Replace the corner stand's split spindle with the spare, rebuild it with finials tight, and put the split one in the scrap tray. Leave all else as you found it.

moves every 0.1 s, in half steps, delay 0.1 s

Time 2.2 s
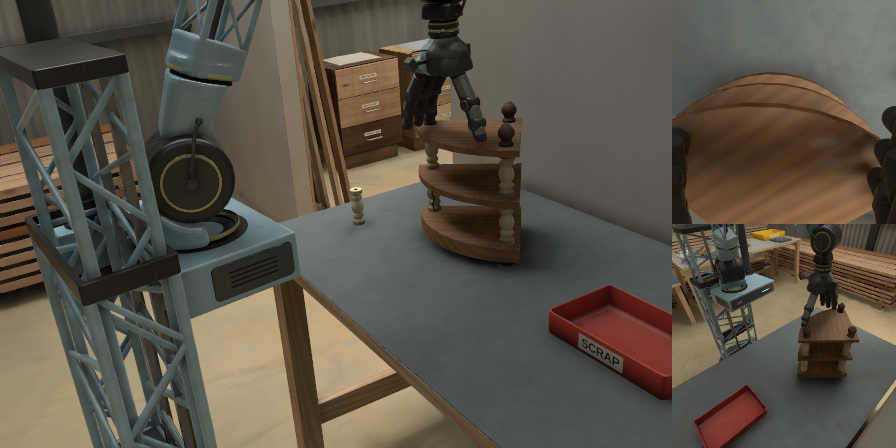C522 R546598605500600500444500583152t500408676i530590678m500590678r470590678e477468535

hold
R500486500
R500464500
R500450500
R500452498
R500468500
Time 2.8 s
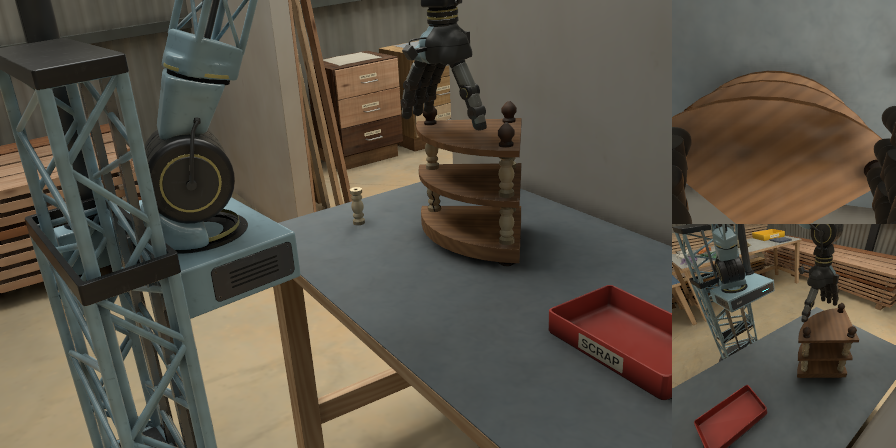C522 R546591605501600500444500583152t500408676i530590678m500590678r470590678e475467534

R500484500
hold
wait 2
Ri500507497r500507497
Ri500517491r500517491
Ri500523487r500523487
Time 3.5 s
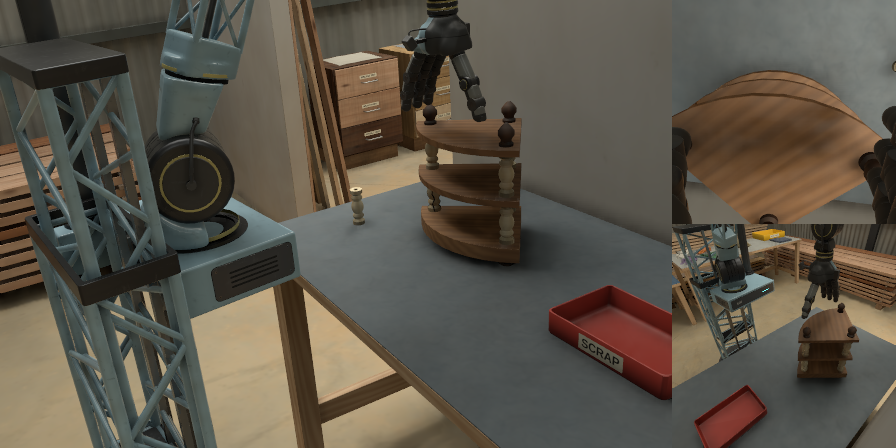C522 R546588605500600500444500583152t500408676i530591678m500590678r470591678e473466533

Ri500522486r500522486
Ri500516489r500516489
Ri500511492r500511492
Ri500507495r500507495
Ri500505496r500505496
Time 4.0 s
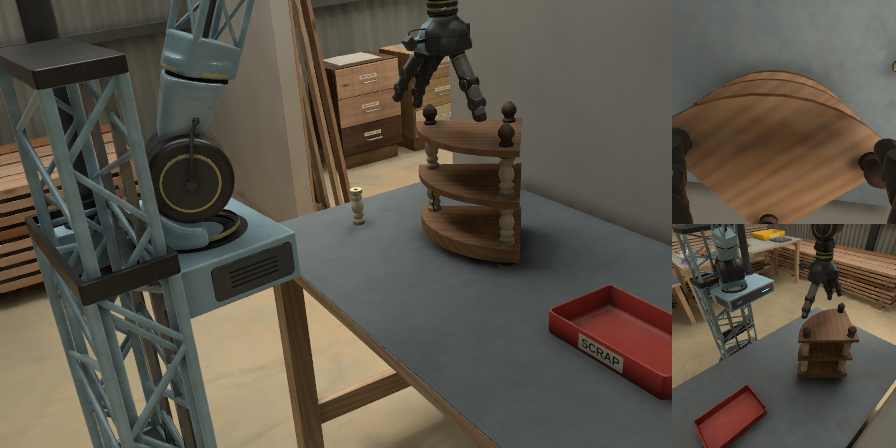C522 R546588605500600500444500583152t500407676i530618662m500590678r470618662e473466533

R498498502500506500500t500502500m500498500
R487492509500526500500t500506500m500495500
R474486519500548500500t500509500m500492500
R464480526500566500500t500510500m500490500
R461480530500576500500t500510499m500490499
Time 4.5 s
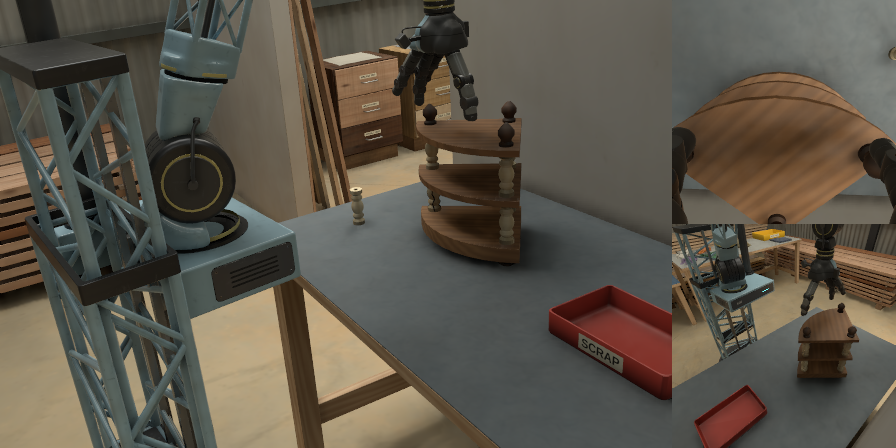C522 R544587606501600500459500591148t500413676i530624657m500585679r470624657e471465534

R465482530500582500500t500509499m500490499
R473486529500582500500t500507500m500490500
R479488528500582500500t500506500m500489500
R485492528500584502500t500506500m500489500
R489496527500586502500t500507500m500488500
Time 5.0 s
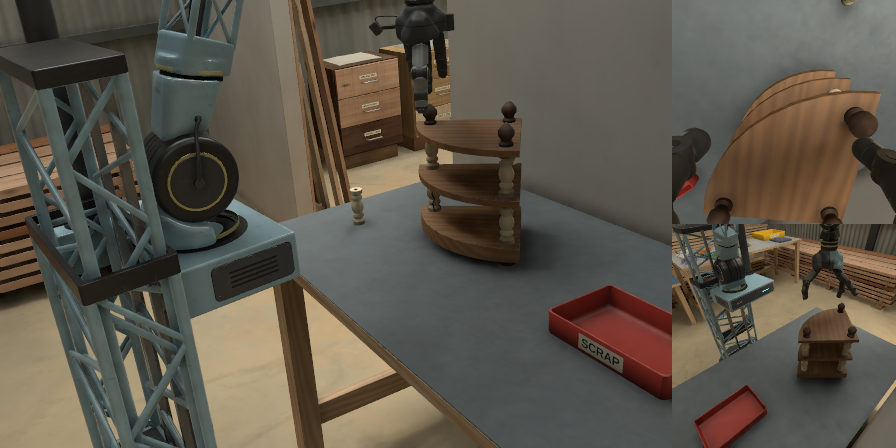C522 R537583613501600500520500598122t500425676i530625657m500570678r470625657e465464537

R493498527500586500500t500508500m500489500
R499500526500584500500t500508500m500489500
R501500526500584500500t500509500m500489500
R502502524500586500500t500509500m500488500
R505504526500588500500t500509499m500488500
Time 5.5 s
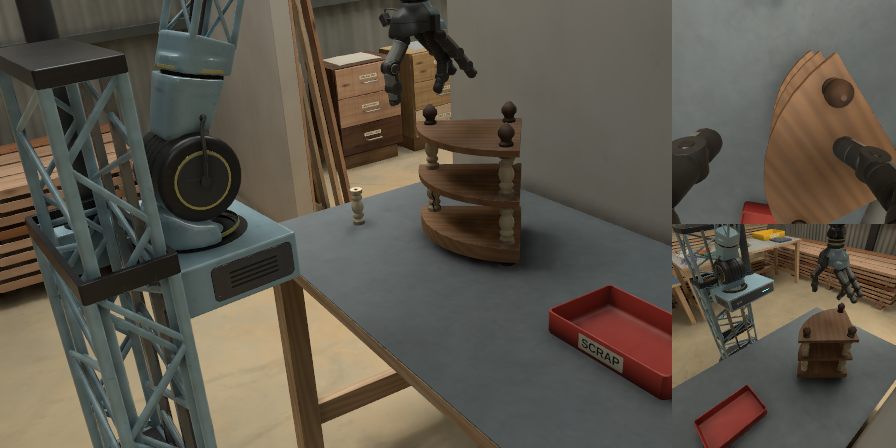C522 R534582620500600500581500558096t500434676i530625657m500553678r470625657e465465542

R507504525500590498500t500509499m500488500
R509506525500590498500t500509500m500488500
R511506525500588500500t500509500m500495500
R512508523500588500500t500510500m500495500
R514510523500590500500t500511500
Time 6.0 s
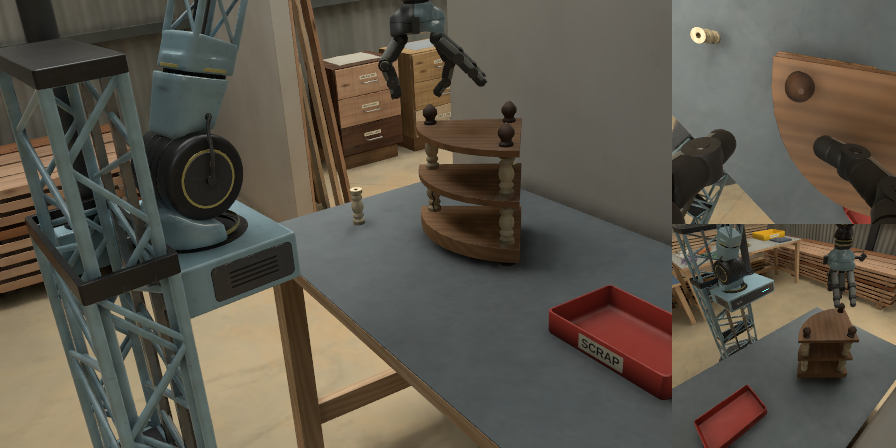C522 R536583627500600500597500477064t500448676i530625657m500535678r470625657e466467548

R513508525500590498500t500512500
R513508525500588498500t500512500
R515508525500588500500t500504499i500498501m500492498r500498501
R514508523500586500500t500501500i500501500m500499500r500501500e509512525
R510506517500570500500t500502500m500501500
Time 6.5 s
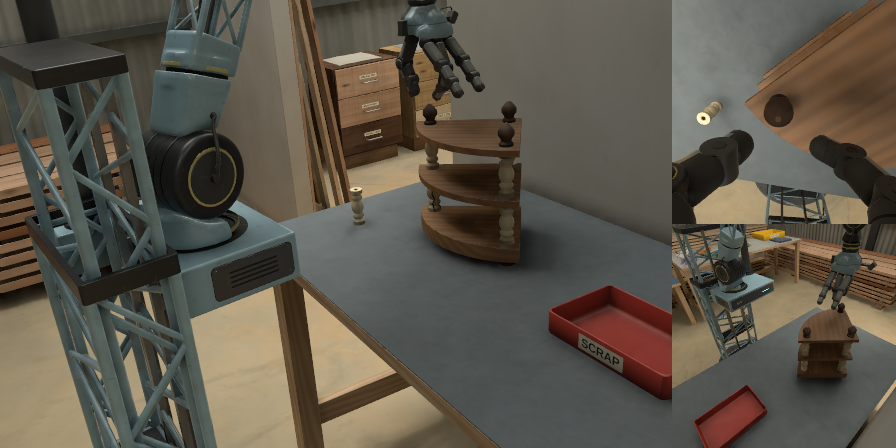C522 R540586633500600500553500415046t500462676i530624657m500531678r470624657e468470556

R507506511500550498500t500505499i500501500m500497499r500501500
R505502506500526498500t500511498i500495504m500485496r500495504
R500500504500510500500t500502500i500500501m500502500r500500501
Rt500499501m500507502
hold
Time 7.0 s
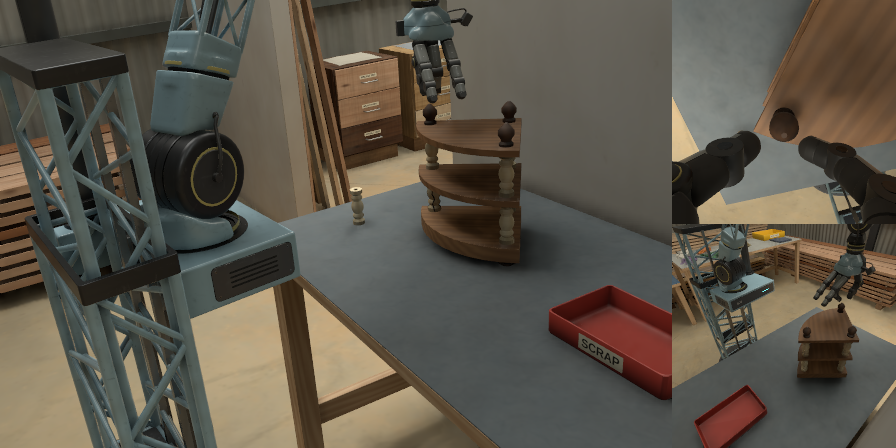C522 R541587636500600500517500401031t500469675i530622659m500522675r470622659e468471560

hold
R500510498
R500522496502498498500m500499500
R498538496t500501500
R498544498t500505499i500498502m500492498r500498502
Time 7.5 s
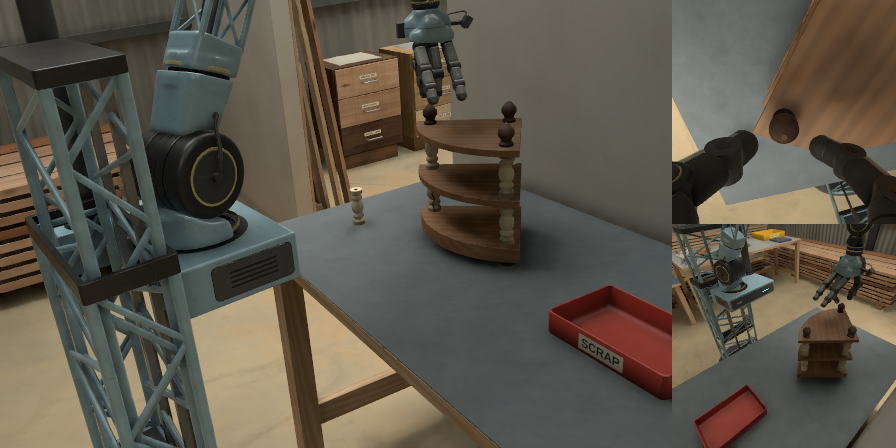C522 R542589636500600500517500401043t500466676i530624657m500532678r470624657e469472560

R498544498t500502500i500501500m500498500r500501500
R500536498t500503499i500500501m500495499r500500501
R500520498t500500501i500501499m500502501r500501499
R500508500
Ri500501499r500501499
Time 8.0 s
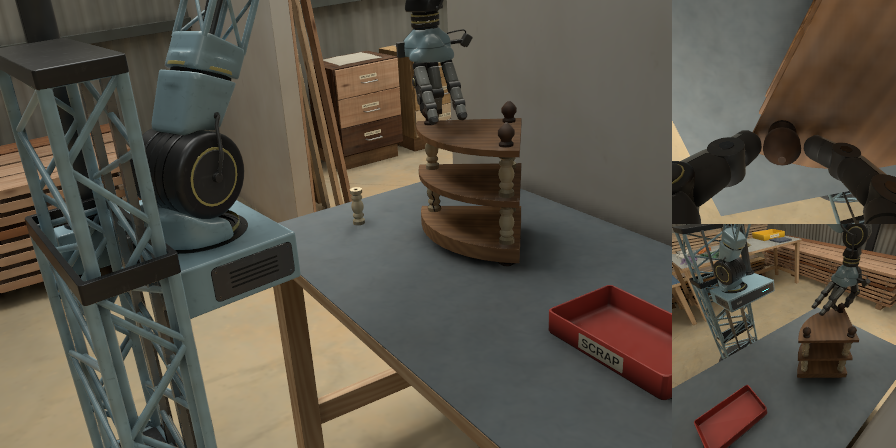C522 R541597635501600500517500402036t500468675i530624658m500527677r470624658e471473562

hold
Rm500501500
Rt500503500m500498500
R500498500t500506500m500495500
hold
Rt500506500m500495500
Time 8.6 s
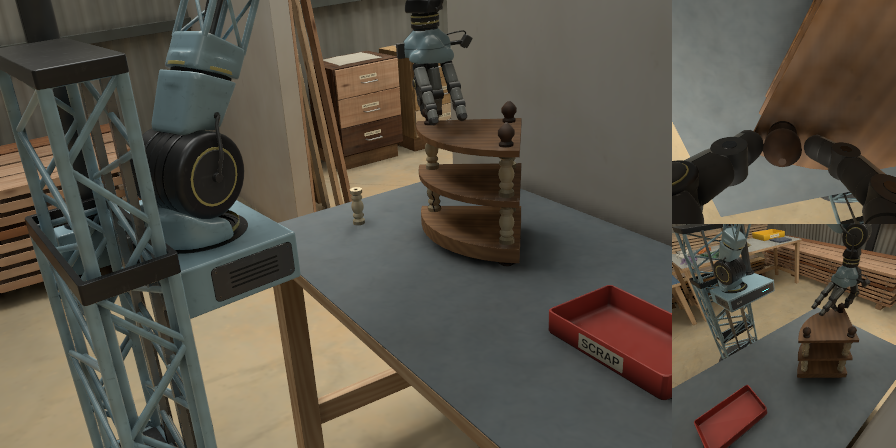C522 R541598635501600501517500402032t500471676i530625657m500527678r470625657e471473562

Rt500501499m500495500
Rt500507498i500498501m500492498r500498501
R500500500500498500500t500515494i500493506m500480492r500493506
R500498500500486500500t500523491i500493506m500469486r500493506
R500498500500474500500t500523491i500492506m500468485r500492506
R500498500500458500500t500524491i500492506m500467485r500492506
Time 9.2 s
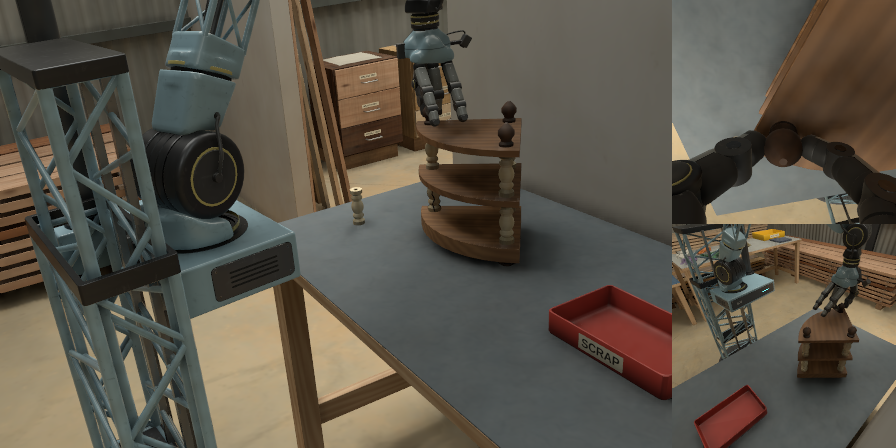C522 R541598635501600500521500402026t500474676i530620661m500523678r470620661e471473562

R500498500500444500500i500492506r500492506
R500498498500426500500i500492505r500492505
R500498498500414500500t500523491i500492505r500492505
R500498498500406500500i500492505m500468485r500492505
R500498500500406500500t500522491i500492505r500492505
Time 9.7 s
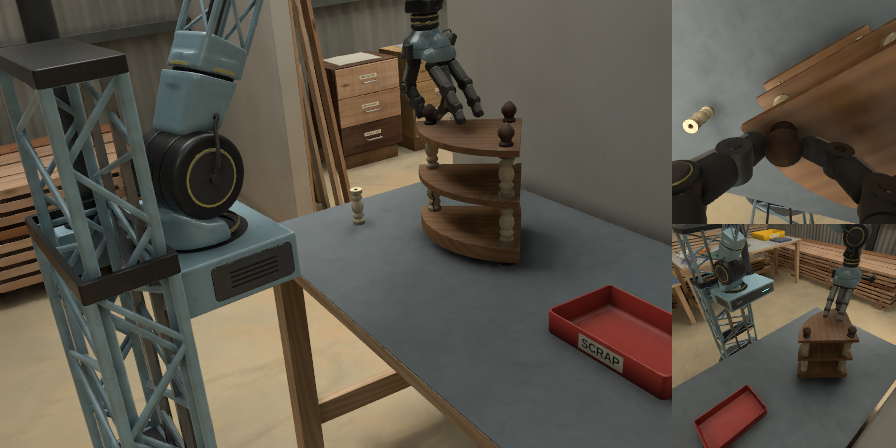C522 R541598635501600500573499432025t500475676i530607670m500523678r470607670e473473560

R500498500500406502500i500492504r500492504
R500498500500406502500
R500498500500406500500i500495502r500496502
R500498500500406500500i500496502r500496502
R500498500500404500500e526504477
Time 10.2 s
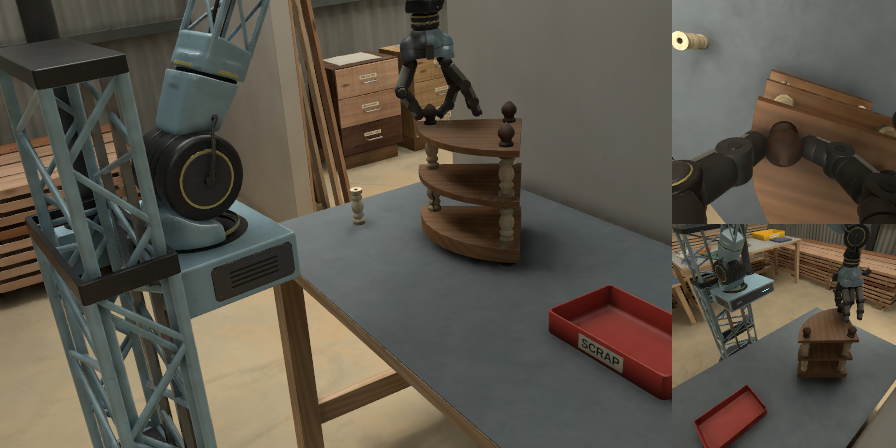C522 R541598635501600500600499508025t500475676i530597675m500523678r470597675e478474556

R500498500500402502500
R500498500500402502500
R498498500500402500500
R498498500500402500500
R498498500500402500500
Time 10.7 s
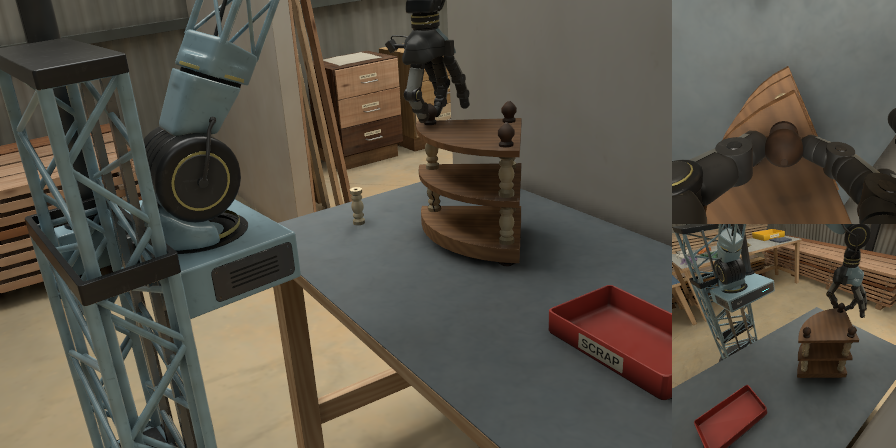C522 R541598636501600501560499580025t500475676i530594677m500523678r470595677e484475551

R500498500500402502500
R498498500500402500500
R498498500500402500500
R498498498498402500500
R498498500498402500500
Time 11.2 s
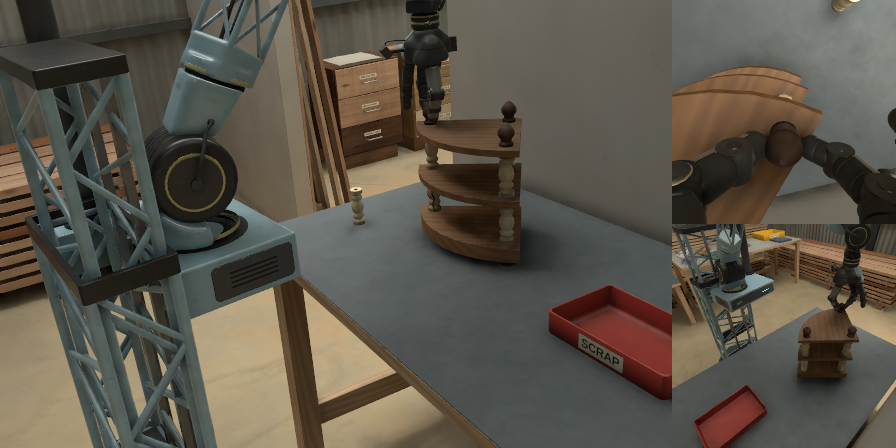C522 R541598636501600501487499599025t500475676i530594677m500523678r470595677e489476546

R498498500500402500500e534512476
R498498500500402500500
R500498498500402500500
R500498500500400500500
R498498498500398500500
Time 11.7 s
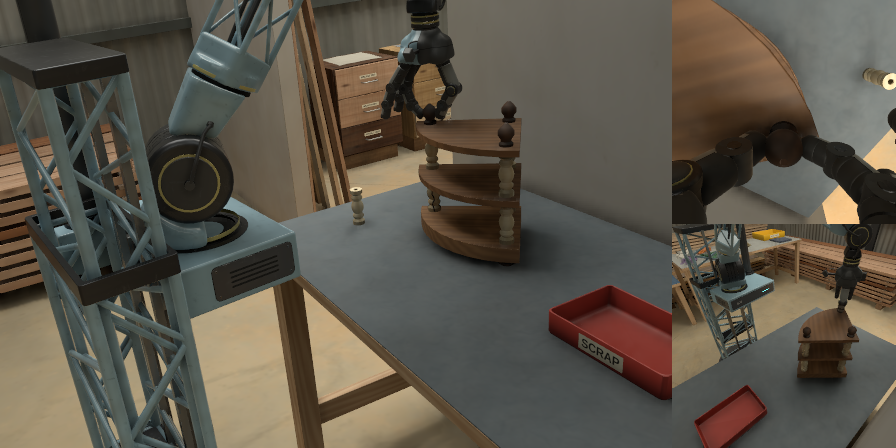C522 R541598636501600501412500547025t500475676i530594677m500523678r470595677e497479541

R500498498500398500500
R498498498500398500500
R500498500500398500500
R500498498500398500500
R500498500500398500500e545532471
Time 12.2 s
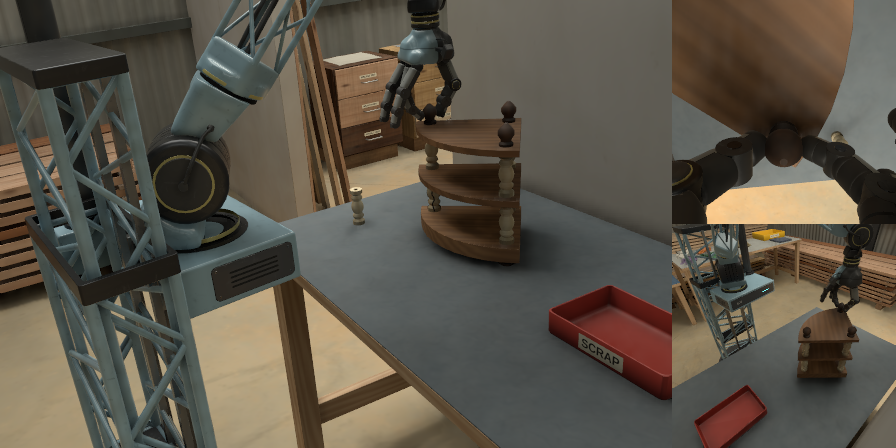C522 R541598636500600500408500461025t500475676i530594677m500523678r470595677e506484535

R500498498500398500500
R500498500500404500500t500517494m500475490
R500498500500438500500t500506498m500491497
Rt500499500m500500501
Rm500501500
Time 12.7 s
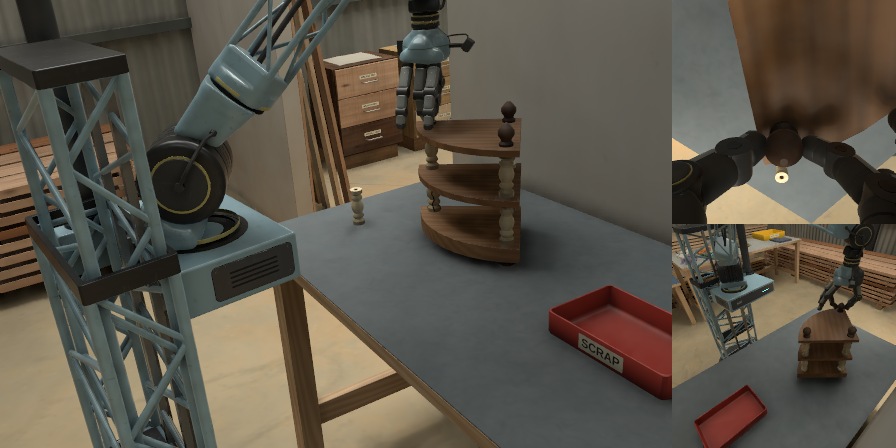C522 R541598635500600500457500410027t500474676i530594677m500524678r470595677e516492529

R500498500502508500500t500499500
R500500500502540500500m500500499
R500500498500576500500t500497499m500502499
R498500500498596500500t500494500i500510495m500506500r500510495
R500498500500600500500t500493500i500517491r500517491
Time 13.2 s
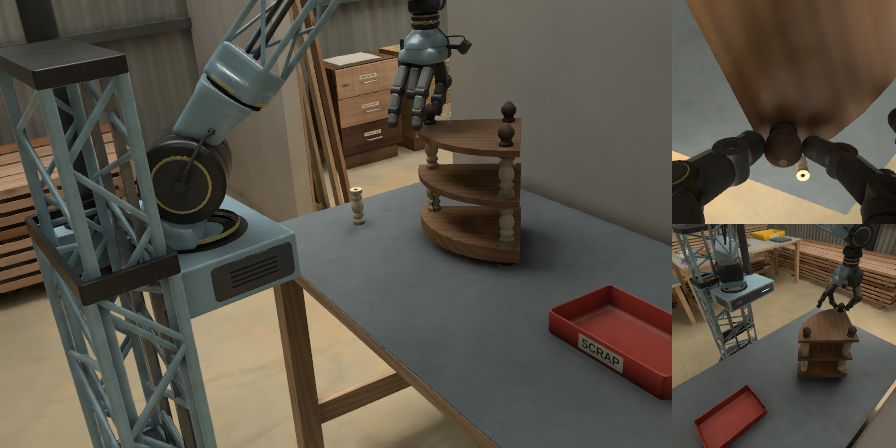C522 R541598635500600500429500430032t500471676i530594677m500526678r470595676e513489530

R500498500500602500500t500496500i500517490r500517490
R500498500500602500500i500516489r500516489e462476524
R500500500500602500500i500515489r500514490
R502500500500600500500r500511491
R500500498500600500500i500507494r500507494
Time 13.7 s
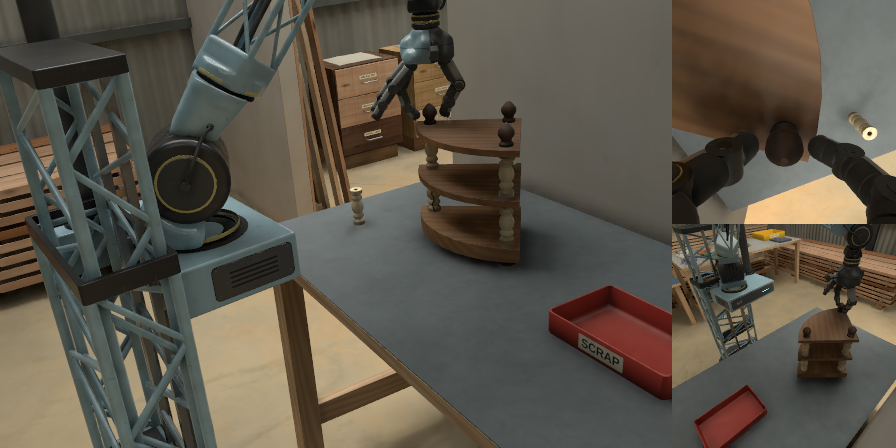C522 R541598636500600501400500502042t500466676i530617663m500531678r470617663e503482537

R498498500500600500500
R500500500498602500500
R500498500498600500500i500504496
R500500500500598500500i500503497
R500500500500596500500
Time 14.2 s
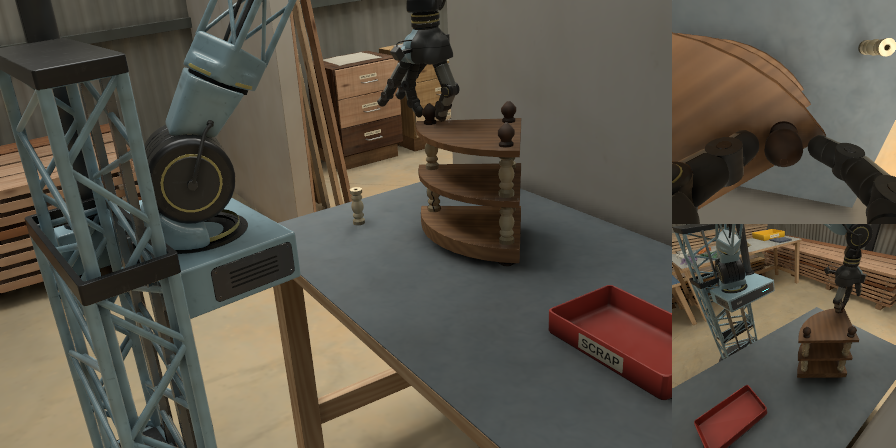C522 R541598636500600500445500583042t500466676i530621660m500531678r470624657e494478543

R500498498500596500500e478492516
R502500500500596500500i500503497
R502500500500596498500
R498500500500596500500i500503497
R498500500500596500500i500503497
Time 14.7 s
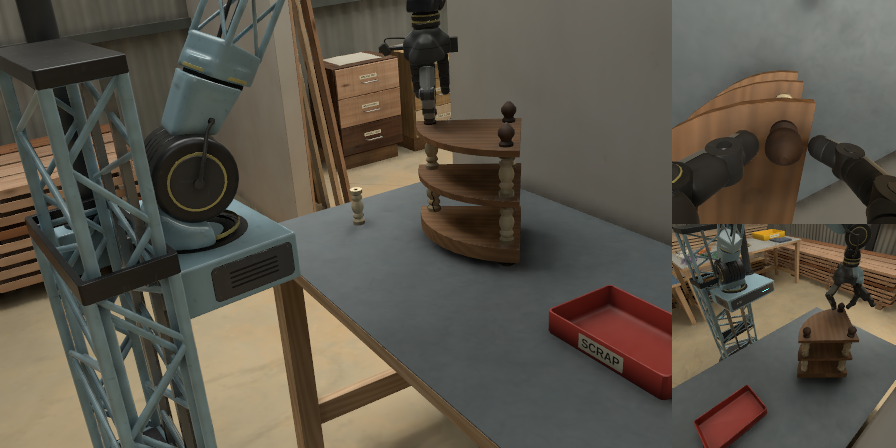C522 R541597636501600500526499597042t500466676i530619662m500531678r470624657e487475548

R500500498500598500500i500503497
R500498500500598500500i500507494
R500500500500596500500
R502500500500596500500i500508493
R500500498500596500500i500503497
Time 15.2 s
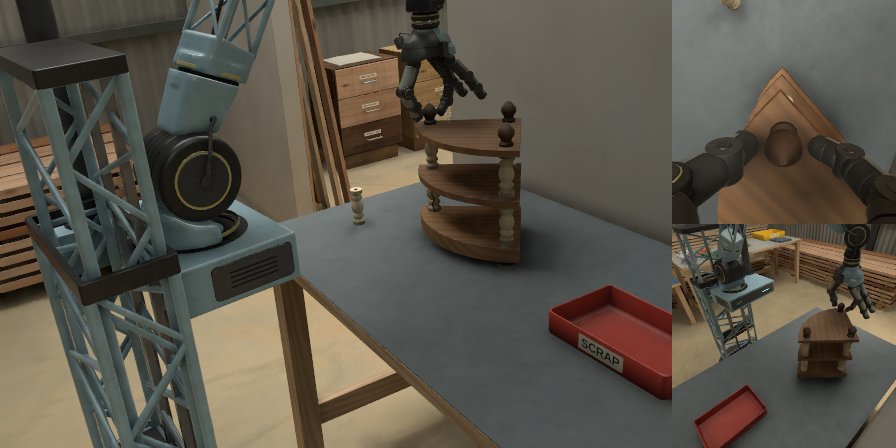C522 R541598636500600501586500552042t500466676i530622660m500531678r470624657e481474553

R500498500500596500500e485498514
R500500500500596500500
R500500500500596500500
R500500500500596500500m500499500
R498500500498596500500t500501500m500498500
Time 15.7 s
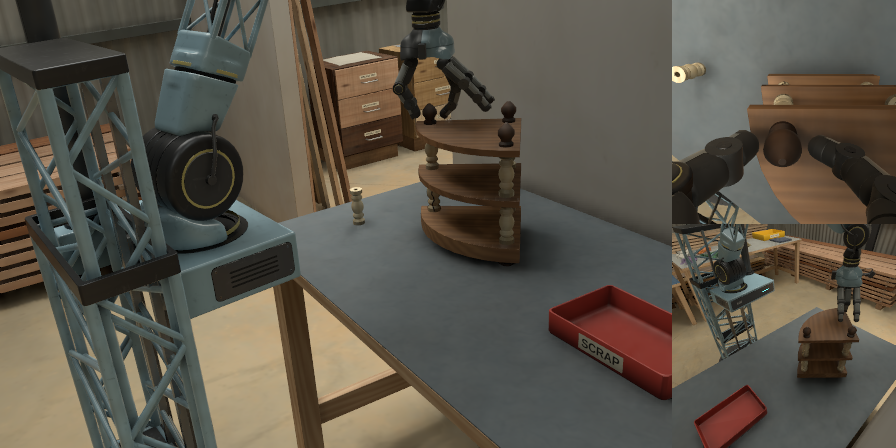C522 R541598635500600501593500462042t500466676i530625657m500531678r470624657e477473557

R500500498498598500500t500504499i500497503m500493498r500497502
R500500500500584498500t500501500i500500501m500499500r500501500
R500498500500548498500m500501500
Ri500501499m500503501
hold
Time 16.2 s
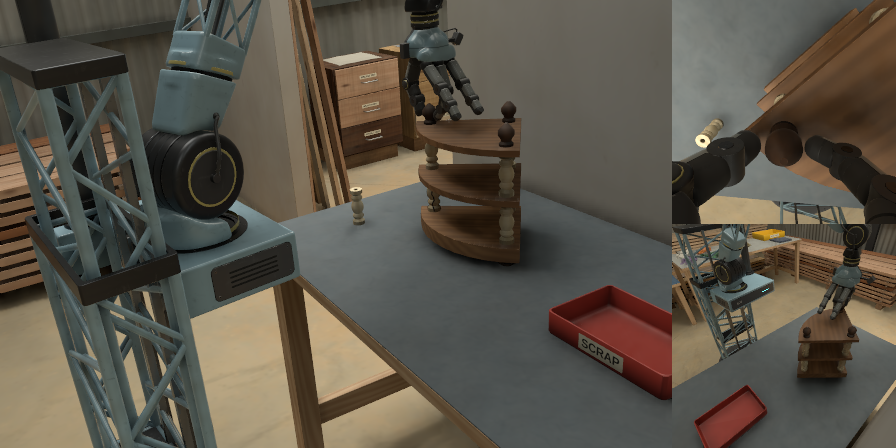C522 R541597635501600500552500415037t500468675i530624658m500528678r470624657e472473561

hold
Rm500499500
R500500498t500504500m500496500
Rt500507500m500495500
Rt500506500m500495500
R500500500m500495500
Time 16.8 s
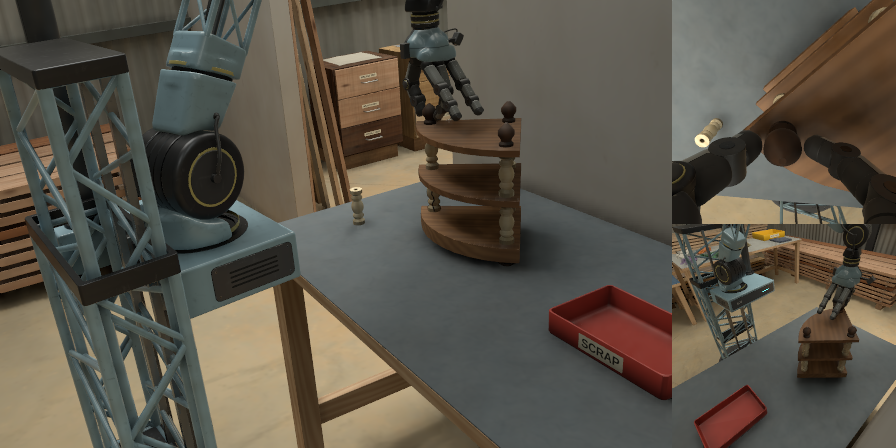C522 R541597635501600500552500414033t500470675i530623658m500527678r470625657e472473561

R500500500500494500500t500499500m500495500
R500500500500462500500t500504499i500500499m500493498r500498502
R500500500500428500500t500510497i500497503m500486495r500493506
R500500500500406500500t500514495i500493506m500481492
R500500500500402500500i500492506r500493506
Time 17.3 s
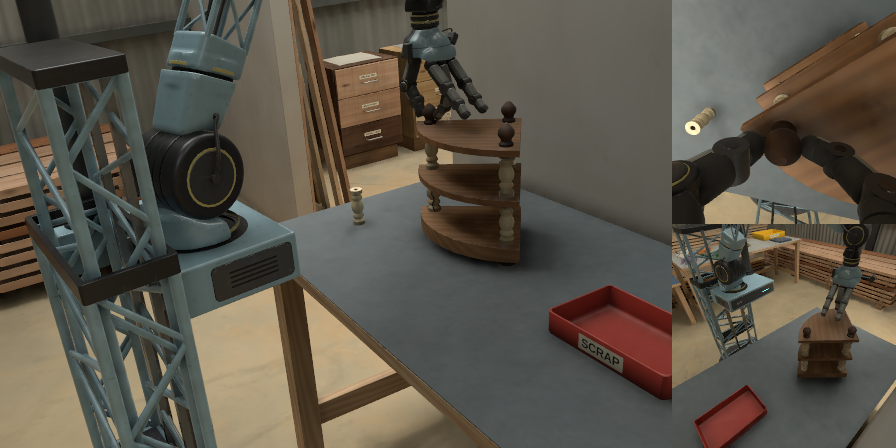C522 R541597635501600500571500429027t500473676i530620661m500523678r470623659e473473560

R500500500500402502500t500514496i500491506m500480493r500492506
R500500500500404502500i500493505r500492506e526502479
R500500500500404500500t500513496i500492505r500492506
R500500500500404500500i500492505r500492505
R500500500500402500500
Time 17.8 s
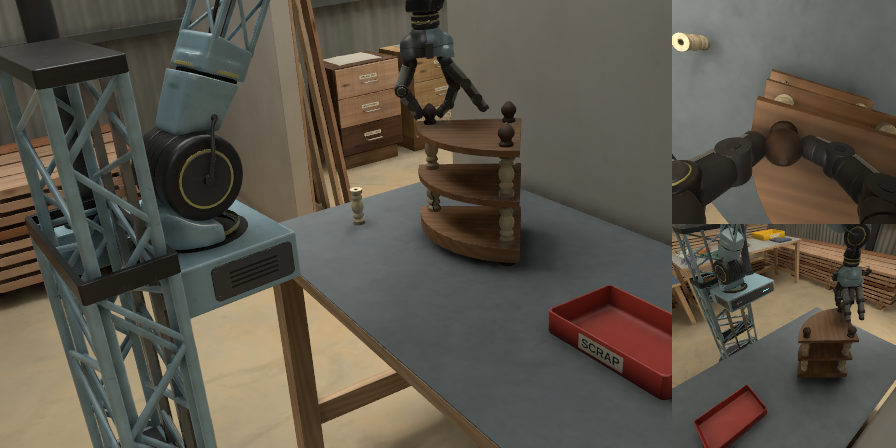C522 R541598635501600500600499507026t500474675i530609669m500523678r470611668e479474555

R500500500500402502500i500494503r500497502
R500500500500404502500i500495502r500496502
R500500500500404500500
R498500500500404500500i500495502r500497501
R498500500500402500500i500495502r500497501
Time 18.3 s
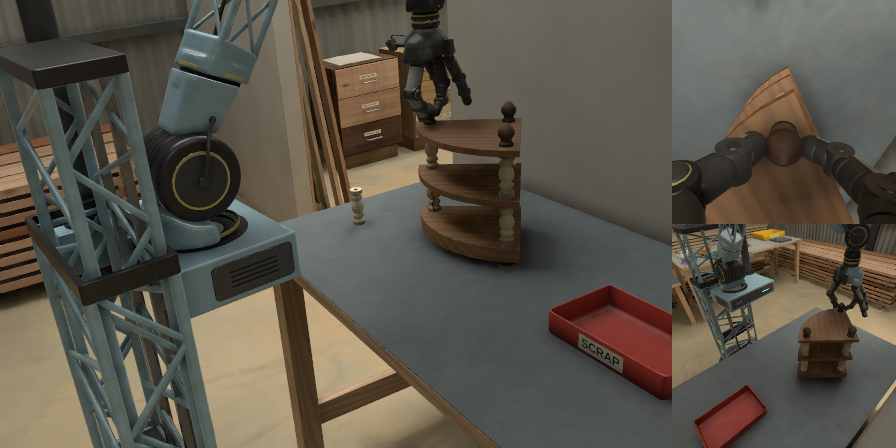C522 R541597635500600500567500574026t500474675i530600674m500523678r470604672e484474551

R500500500500402502500m500480492r500496502
R500500498500402500500r500495502e530510477
R500500498500404500500r500495502
R498498498500404500500
R498500498498404500500
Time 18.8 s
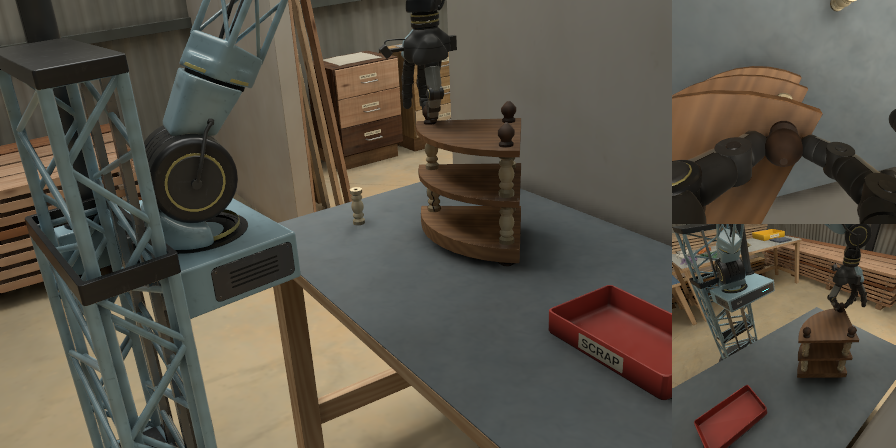C522 R541597636501600501480499598026t500474675i530595676m500523678r470597675e490476546

R500500498498402500500
R500500500500400500500
R500498500500400500500
R500498498500398500500
R500500498500398500500e541520472
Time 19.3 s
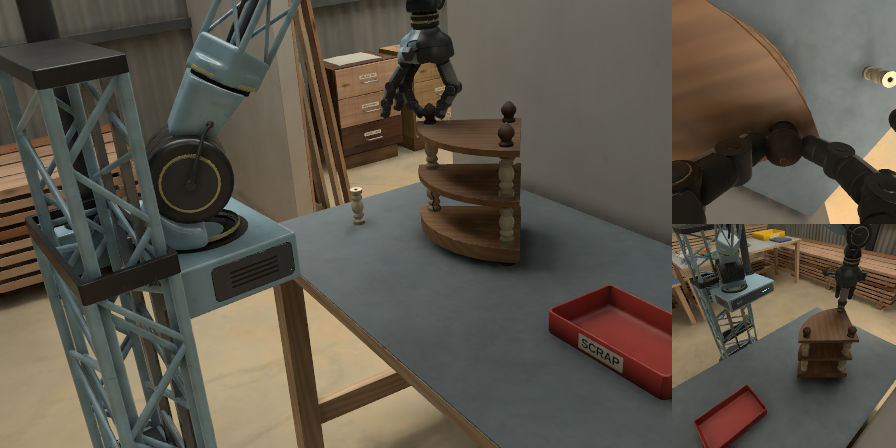C522 R541597636501600500417500556026t500474675i530595676m500523678r470595676e497479541

R500498498500398500500
R500498498500400500500
R500500498500400500500
R500498498500400500500
R500498498500398500500
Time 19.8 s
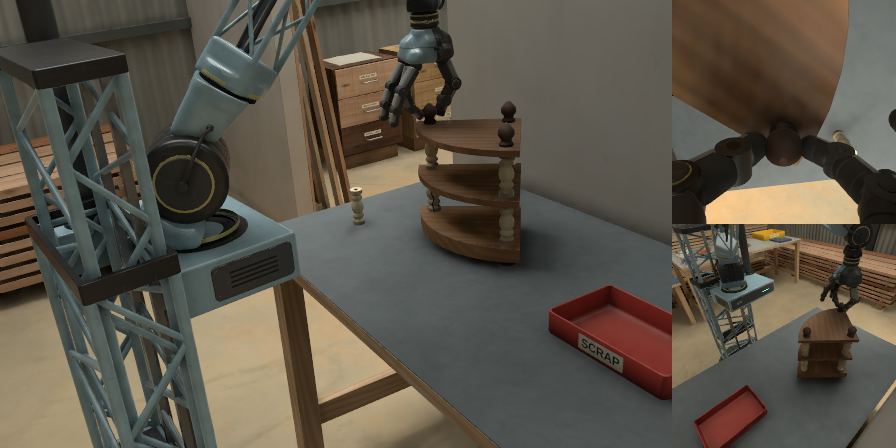C522 R541597635501600500407501463026t500474675i530595676m500523678r470595676e507484534

R500498500500398500500
R500498500500414500500t500508498m500488496
R500500500500450500500t500501500m500498500
Rt500499500m500501500
hold
